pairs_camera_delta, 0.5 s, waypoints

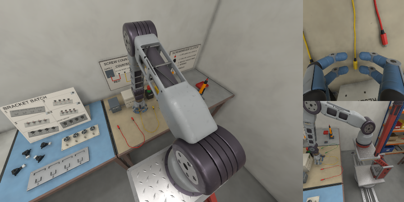R -99 90 908, 0 66 75, -97 18 -16, 24, tips 18 -20 131, 18 20 131, -18 20 131, -18 -20 131. Base. Head -27 49. Camera 772, 0 -66 -75

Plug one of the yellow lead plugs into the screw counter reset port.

position x=-5 y=+23 z=+25 rotation rx=-0.5 ry=+0.0 rz=-0.7 thumb thumb_x=+0 thumb_y=+0 thumb_z=-1 index index_x=+0 index_y=+1 index_z=+0 middle middle_x=+0 middle_y=+1 middle_z=+0 ring ring_x=+0 ring_y=-1 ring_z=+0 | base forward=+0 left=+0 turn_left=+0.0
